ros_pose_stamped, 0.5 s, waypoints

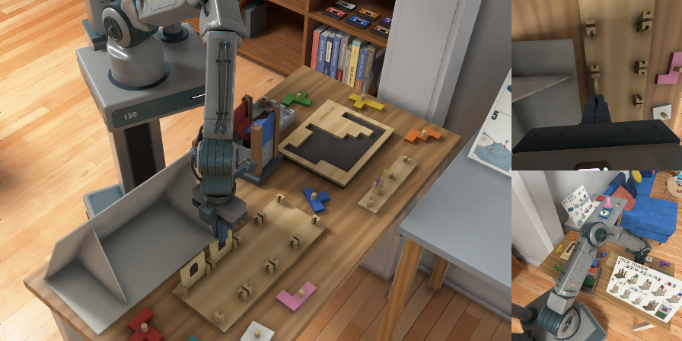R 637 -16 89, 1 -1 -100, 91 41 1, 4. Base. Camera 1383 -311 1079, -63 32 -71, 44 90 1
pose: {position: {x: 0.6374, y: -0.0156, z: 0.0888}, orientation: {x: 0.544, y: 0.839, z: 0.000, w: 0.005}}
gripper: {position: 0.0042}
base: {forward: 0.0000, left: 0.0000, turn_left: 0.000}

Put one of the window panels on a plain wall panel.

pose: {position: {x: 0.6370, y: -0.0141, z: 0.1384}, orientation: {x: 0.541, y: 0.841, z: -0.001, w: 0.004}}
gripper: {position: 0.0000}
base: {forward: 0.0000, left: 0.0001, turn_left: 0.000}
